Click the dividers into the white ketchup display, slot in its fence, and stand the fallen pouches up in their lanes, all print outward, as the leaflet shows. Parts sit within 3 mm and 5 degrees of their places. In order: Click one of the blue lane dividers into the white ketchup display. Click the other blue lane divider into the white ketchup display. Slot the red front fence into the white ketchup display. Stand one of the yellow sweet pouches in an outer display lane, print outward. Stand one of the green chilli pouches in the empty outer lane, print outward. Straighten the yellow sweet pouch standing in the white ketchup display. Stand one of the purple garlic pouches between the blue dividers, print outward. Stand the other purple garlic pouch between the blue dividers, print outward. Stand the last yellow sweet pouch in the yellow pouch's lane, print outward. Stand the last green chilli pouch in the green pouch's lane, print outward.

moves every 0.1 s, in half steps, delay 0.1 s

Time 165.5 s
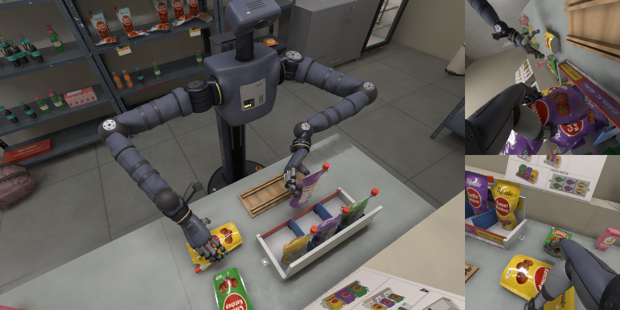C549 R475691323542590515547492412096t515481619i521612622m504614622r487614617l472610598e389625390 L552666354539537416591499542053t522487625i522418625m504420626r488413622l472401605e623633444

R501504503 L503498499
R501520503 L512502486499498497500
R501540503 L520506470498496492500
R502552501 L527514455498498489500
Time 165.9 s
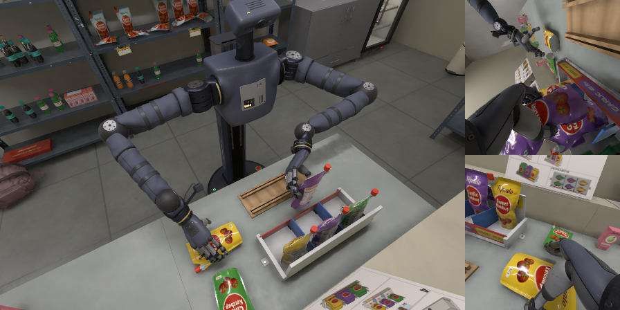C549 R475694323542590515547492412096t515481619i521612622m504614622r487614617l472610598e389625390 L554666352541536416590498543053t522487625i522418625m504420626r488413622l472401605e623633444

R500552500 L531522449498498492500
R499540502 L526534460499498494500e490510489
R499526502500502500500 L516542475e492522495
R499512502 L505548489e493536500
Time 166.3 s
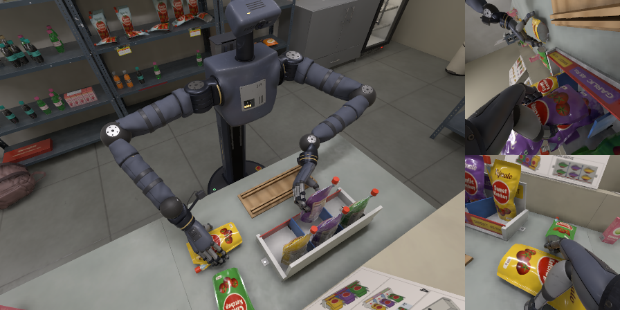C549 R475704323542590515547493412096t515481619i521612622m504614622r487614617l472610598e392626386 L560673343544533416589493544053t522487625i522418625m504420626r488413622l472401605e621634442

L501550498e493538503
L499546502
L500536500
L499526502
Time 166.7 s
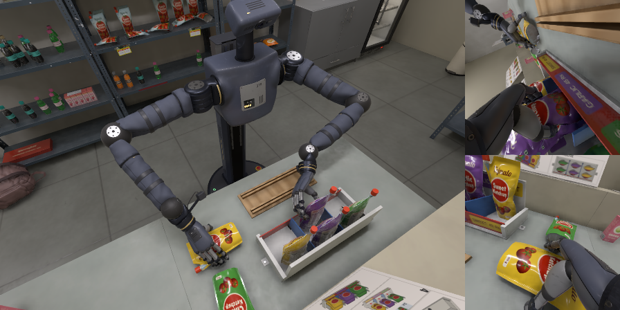C549 R475705323542590515546493412096t515481619i521612622m504614622r487614617l472610598e392626386 L560683341544533416589493544053t522487625i522418625m504420626r488413622l472401605e620642442

L501520503
hold
hold
hold
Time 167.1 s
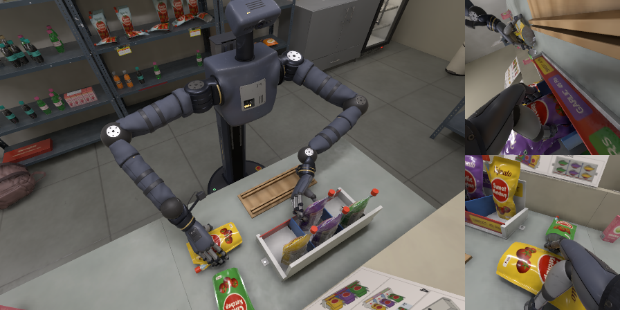C549 R475704323542590515546493412096t515481619i521612622m504614622r487614617l472610598e392626386 L560687342544533416590493544053t522487625i522418625m504420626r488413622l472401605e619646443

L500500500
Rt499498500i500495502m500490503r500492504l499496503
Rt500508504i501496502m500485503r500485504l499491506
Rt501511505i501488504m500485502r500485504
